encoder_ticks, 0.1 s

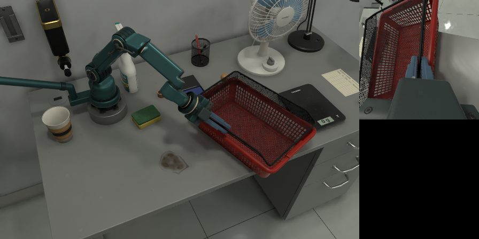R joints -33 34 81 48 32 -12, 352 306 132, 30 66 -68, 29 -75 -60, 7. Camera 911 -86 913, -62 26 -74, 39 92 -1
1671,2437,2971,2593,2409,1915,7

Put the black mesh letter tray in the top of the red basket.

1679,2450,2981,2637,2402,1866,0
